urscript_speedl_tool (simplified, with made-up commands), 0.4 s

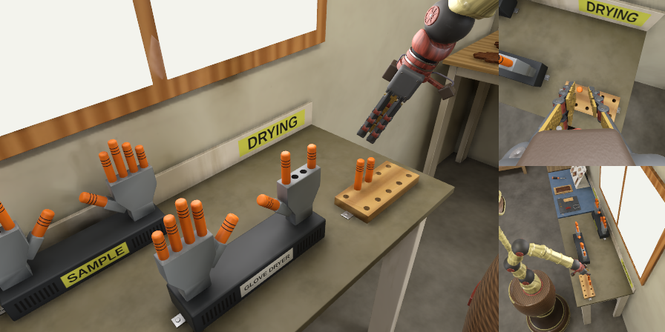R 261 442 753, -35 92 20, 51 1 86, 27. Base. Camera 651, -4 57 82, 100 8 0

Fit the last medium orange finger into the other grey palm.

speedl(in_tool([-0.094, 0.075, 0.170, 0.07, -0.01, -0.16]), a=5)
rq_move(202)
set_base([0.000, 0.000, 0.000])
